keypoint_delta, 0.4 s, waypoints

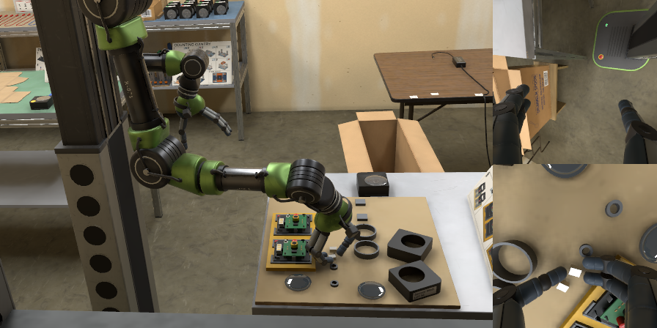R 149 816 1114, 0 100 0, -87 0 -49, 20, tips 0 -19 129, 12 18 130, -12 18 131. L -171 732 1646, 33 94 -4, -94 34 11, 126, tips 0 75 145, 12 -74 147, -12 -74 147. Base. Camera 1762, -3 45 89, 100 6 0

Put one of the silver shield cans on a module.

R500501500492500495509500504t500505500i500495500m500495500 L500500500500500500500500500 B500500500
